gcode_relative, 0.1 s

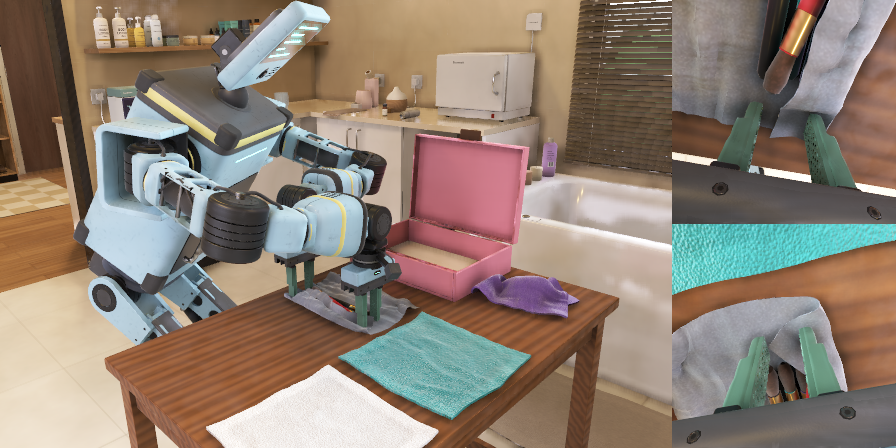R 501 -179 739, 0 -1 -100, -49 -87 1, 27. L 314 -74 739, -1 0 -100, -49 -87 0, 37. Base. Camera 754 -1196 1287, -28 91 -31, 96 29 -3

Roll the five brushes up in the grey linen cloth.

T1 G91 G1 X-0.4 Y-0.6 Z0.0 A0.0 B0.0 C0.0 S21.8
T2 G91 G1 X0.0 Y-0.9 Z0.0 A0.0 B0.0 C0.0 S21.1
